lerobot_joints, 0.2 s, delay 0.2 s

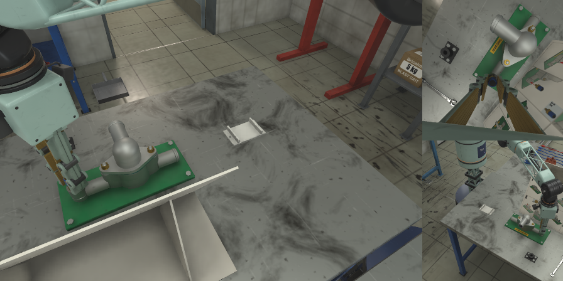R joints 29 79 24 0 76 124, 1011 -536 78, 1 -1 -100, -46 89 -1, 26. Torso joints 228. Camera 923 -121 538, -33 -60 -73, -88 47 2
{"j1.pos": 28.7, "j2.pos": 78.7, "j3.pos": 24.3, "j4.pos": 0.0, "j5.pos": 76.2, "j6.pos": 123.9, "grip.pos": 15, "t1.pos": 227.7}

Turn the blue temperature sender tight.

{"j1.pos": 28.6, "j2.pos": 78.7, "j3.pos": 24.6, "j4.pos": 0.0, "j5.pos": 76.0, "j6.pos": 125.4, "grip.pos": 25, "t1.pos": 227.6}
